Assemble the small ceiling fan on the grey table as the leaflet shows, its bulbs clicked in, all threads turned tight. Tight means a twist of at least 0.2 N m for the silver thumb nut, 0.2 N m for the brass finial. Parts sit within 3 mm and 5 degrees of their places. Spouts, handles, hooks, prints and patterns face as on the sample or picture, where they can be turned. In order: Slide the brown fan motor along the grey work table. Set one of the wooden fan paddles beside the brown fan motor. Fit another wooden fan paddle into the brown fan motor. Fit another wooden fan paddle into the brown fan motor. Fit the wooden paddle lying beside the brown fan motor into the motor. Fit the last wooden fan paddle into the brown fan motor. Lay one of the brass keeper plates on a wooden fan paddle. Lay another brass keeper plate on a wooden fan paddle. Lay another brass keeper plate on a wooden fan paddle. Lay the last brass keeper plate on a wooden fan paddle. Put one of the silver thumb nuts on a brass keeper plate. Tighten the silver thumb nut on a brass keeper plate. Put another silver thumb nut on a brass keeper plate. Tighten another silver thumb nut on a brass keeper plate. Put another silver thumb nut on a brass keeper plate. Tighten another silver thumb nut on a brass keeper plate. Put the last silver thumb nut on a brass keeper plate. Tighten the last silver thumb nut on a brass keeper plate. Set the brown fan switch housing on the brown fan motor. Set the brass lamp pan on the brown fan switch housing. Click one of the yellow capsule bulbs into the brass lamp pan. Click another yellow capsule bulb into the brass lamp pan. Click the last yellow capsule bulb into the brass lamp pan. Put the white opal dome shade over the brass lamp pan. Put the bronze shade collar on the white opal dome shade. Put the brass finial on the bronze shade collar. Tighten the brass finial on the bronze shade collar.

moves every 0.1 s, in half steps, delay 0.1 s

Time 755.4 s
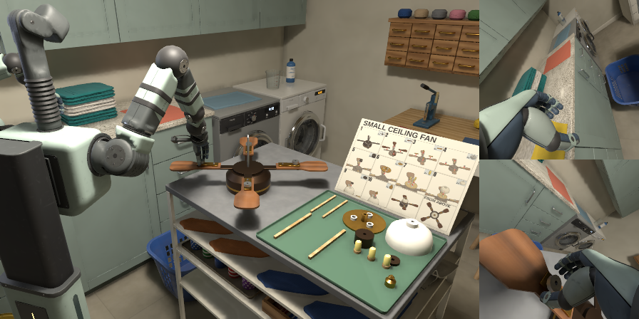C524 R458647573500600499494501600043t512512604i518567605m503568605r490568602e453542509 L314606598500600500489500401048t513491604i517430606m504430605r490429603e262562533

R500500500500390500500
R498500499500390500500
R499500497500392500500t500502500i500499500m500499500r500499500
R499500497500392500500t500505500i500496500m500495500r500495500
R500500496498392499500i500495500
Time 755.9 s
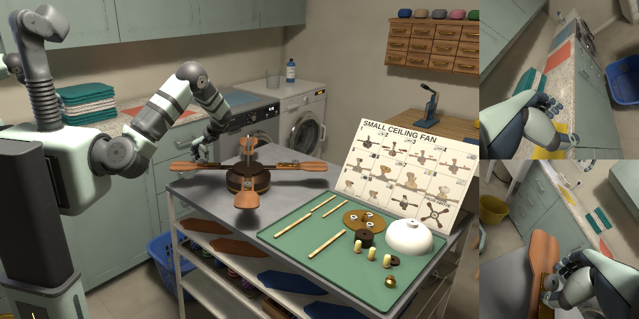C524 R458647574500600500413500550042t512512604i518567605m503567605r490567602e465553512 L314606598500600500489500401048t513491604i517430606m504430605r490429603e262562533

R499498494498392499500t500503500i500499500m500499500
R499498494498392499500t501507499i499497500m500499500
R500500496500392500500t500499500i499500500
R500500496500396500500t500503500i500497500m500498500
R500498496498428499500t500498500i500499500
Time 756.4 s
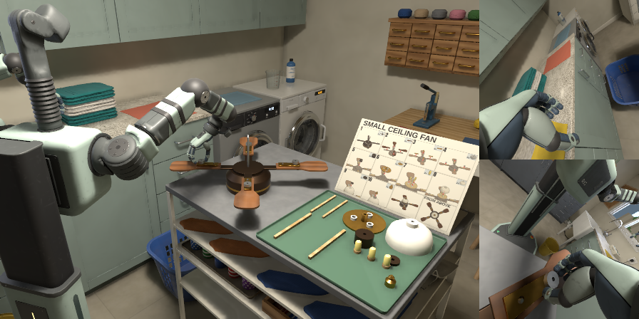C524 R459647574500600501410500456033t513518604i517563605m503563605r490563602e464568527 L314606598500600500489500401048t513491604i517430606m504430605r490429603e262562533

R500498496498468499500t500499500
hold
Rt500501500i500499500m500499500r500499500
Rt500504500i500496500m500496500r500495500
Ri500495500m500495500
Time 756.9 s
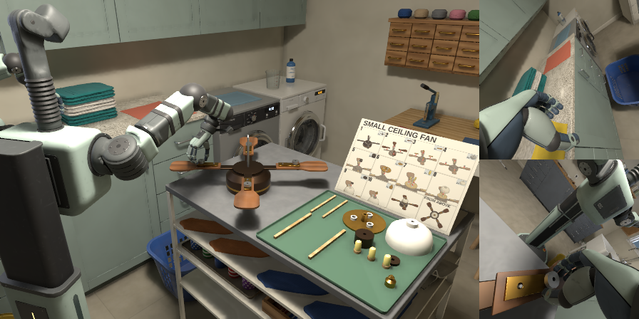C524 R459647573500600500423500436032t513517604i517561605m503562605r490562602e462573531 L314606598500600500489500401048t513491604i517430606m504430605r490429603e262562533

Rt500504500i500495500m500495500r500494500
Rt500504500i500495500m500495500r500494500
Rt500504500i500495500m500495500r500494500
Rt500499500i501500500m500495500r500494500
Ri500501500m500495500r500494500
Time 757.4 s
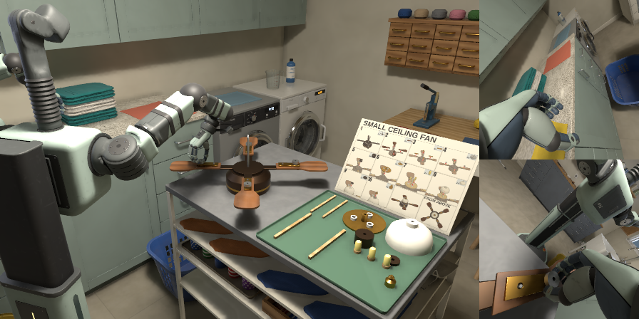C524 R459647573500600500423500436022t513521605i518556606m503554605r490553602e462573531 L314606598500600500489500401048t513491604i517430606m504430605r490429603e262562533

Rm500495500r500494500
Rt500502500i500498500m500499500r500497500
Rt500506499i500495499m500499499
Ri500496499
R501500498500504500500t501506499i500496499m500498499r500499500
R499500497500536500500t501507499i500495499m500497499
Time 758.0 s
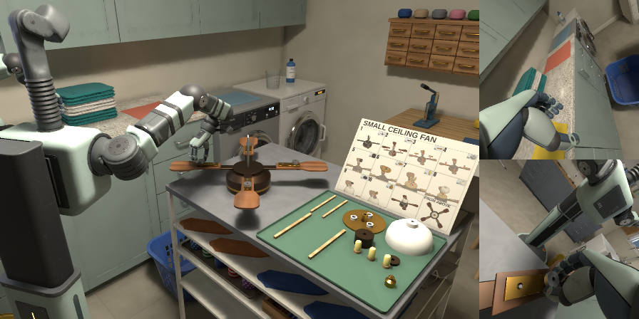C524 R459647573500600500423500436020t512521604i518555606m503552605r490548603e462573531 L314606598500600500489500401048t513491604i517430606m504430605r490429603e262562533

R498498499502578501500
R498498499502602501500
R498498496502608501500i499496499
R497500498500608500500t501508498
R497500498500610500500t503510498i499496499
